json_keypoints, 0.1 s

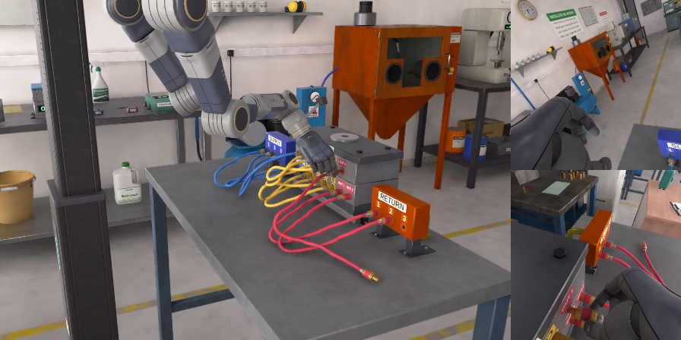R 580 -68 992, 47 9 -88, -6 -99 -14, 4, tips 14 33 124, 15 60 126, 7 45 63, -10 43 56, -22 42 51. L 448 472 1242, 42 1 -91, -72 -61 -34, 19, tips 15 -23 124, 15 -71 126, 7 -44 74, -10 -41 66, -22 -39 59. Base. Camera -255 -1199 1445, 44 84 -31, 89 -46 0
{"right": {"points": [523.3, -79.3, 1097.4, 581.0, -56.6, 993.9, 579.5, -80.2, 990.7], "thumb": [14.1, 33.3, 124.0], "index": [15.5, 59.7, 126.0], "middle": [6.6, 44.8, 62.7], "ring": [-10.0, 43.2, 55.8], "little": [-21.8, 41.7, 50.9]}, "left": {"points": [397.8, 470.9, 1351.0, 434.0, 460.1, 1235.4, 462.3, 484.1, 1248.7], "thumb": [14.8, -22.9, 124.3], "index": [15.1, -70.8, 125.6], "middle": [6.6, -43.9, 74.3], "ring": [-10.0, -40.6, 66.3], "little": [-21.5, -38.9, 59.4]}, "base": [0.0, 0.0, 0.000]}

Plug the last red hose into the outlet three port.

{"right": {"points": [520.0, -78.3, 1097.4, 577.9, -57.4, 993.9, 576.7, -77.2, 991.1], "thumb": [20.3, 57.5, 114.9], "index": [20.7, 34.1, 115.2], "middle": [6.6, 44.6, 62.9], "ring": [-10.1, 43.5, 55.6], "little": [-21.2, 41.0, 51.2]}, "left": {"points": [398.4, 471.0, 1350.7, 434.4, 460.2, 1235.1, 462.9, 484.4, 1248.5], "thumb": [14.7, -23.0, 124.3], "index": [15.3, -70.8, 125.8], "middle": [6.6, -44.0, 74.5], "ring": [-10.0, -40.6, 66.5], "little": [-21.6, -38.9, 59.7]}}
